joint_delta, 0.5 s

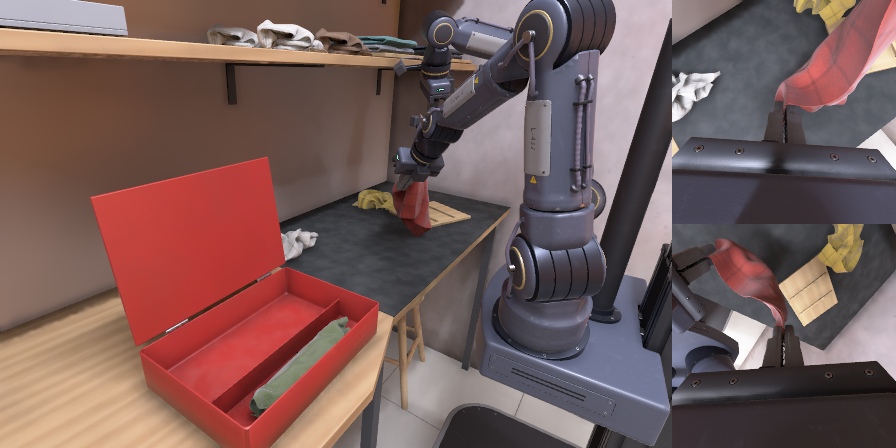R joints -18 19 24 75 -41 108 0, 418 -150 350, 8 -32 -95, 58 -76 30, 2. L joints -58 20 -22 114 -21 21 6, 438 -47 197, 52 -38 -77, -68 -73 -10, 2. Torso joints 441. Base. Camera 57 845 471, 51 -77 -38, -83 -56 2

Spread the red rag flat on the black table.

R540458527546545439340499 L595458592381563800278503 B500500500
